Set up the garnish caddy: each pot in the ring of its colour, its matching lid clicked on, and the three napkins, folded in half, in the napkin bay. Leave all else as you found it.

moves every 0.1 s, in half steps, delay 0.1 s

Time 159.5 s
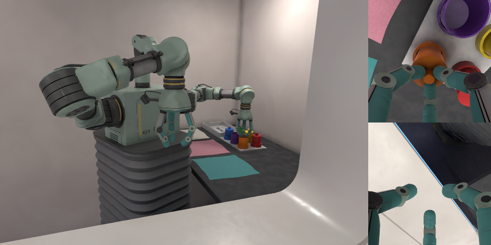C514 R492557425500600500574500567039t500472646i524514646m476514646e435518389 L588606608500600500521500598014t500515647i513492647m487493646e523551635

Lt500515500i514492500m486492500
Li511494500m489493500
Lt500510500i509495500
Lt500503500i503499500m498498500
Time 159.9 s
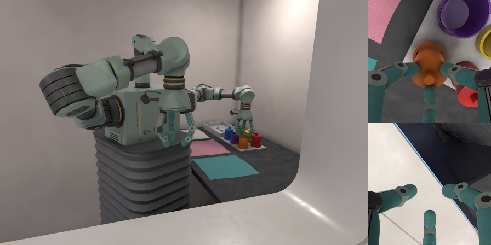C514 R492557425500600500574500567039t500472646i524514646m476514646e435518389 L588606608500600500521500598039t500528646i523486646m476487646e523551635

hold
Lt500499500
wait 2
L496484501t500495500i496502500m503502500
L498470498
L503450492t500495500i496502500m503502500
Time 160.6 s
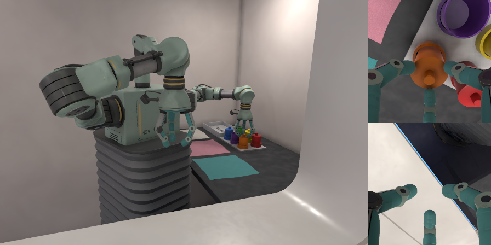C514 R492557425500600500574500567039t500472646i524514646m476514646e435518389 L588606608500600500521500598043t500529646i526485646m474485646e523551635

L511442480t500497500i497502500m503502500
L534456457t500497499i496502499m504502499
L555478433500500498500t500499500i498501500m502501500
L570498415t500497499i496502499m503502499
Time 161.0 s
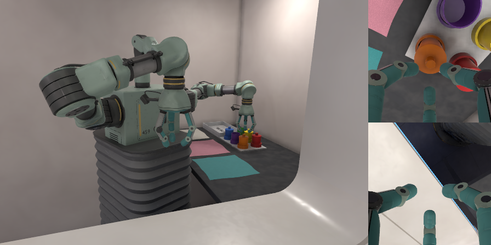C514 R492557425500600500574500567039t500472646i524514646m476514646e435518389 L590598605500600500521500598033t500524646i521488646m478488646e526546634

L577506408t500493498i492505497m508505497
L577510406500500498500t500499500i499501500m501500500
L577510406499500496500t500503501i503498501m498499501
L575510406i505497502
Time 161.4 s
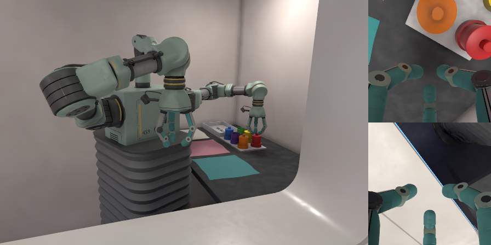C514 R493557425500600500574500567039t500472646i524514646m476514646e435518389 L603599591501600500521500598021t500519645i516491644m484491644e542546628

L575508406
L575508404m499499501
L577510404500500498500
L577510404499500496500
